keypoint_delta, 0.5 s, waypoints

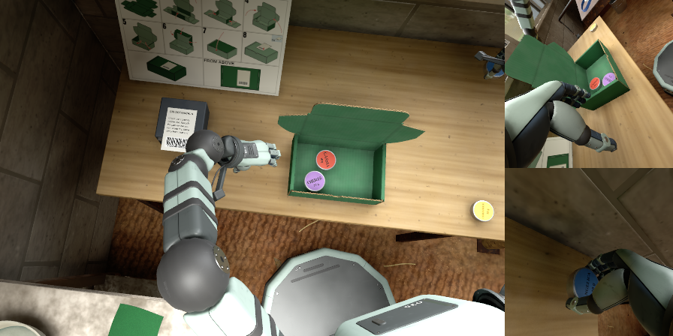R 668 981 510, 0 100 1, 60 0 80, 48, tips 13 7 105, 18 67 105, 3 68 105, -10 63 102. L 17 887 210, 0 100 0, -98 0 -22, 76, tips 12 5 104, 18 -84 106, 3 -84 105, -11 -84 102. Base. Camera 1040, 1 97 22, 100 -1 0

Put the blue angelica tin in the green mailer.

R468431441511501510492501487t501522497i499487498m500492498r500498500 L500500499504500501495499499t500500500i500500500m500501500r500500500 B500500501
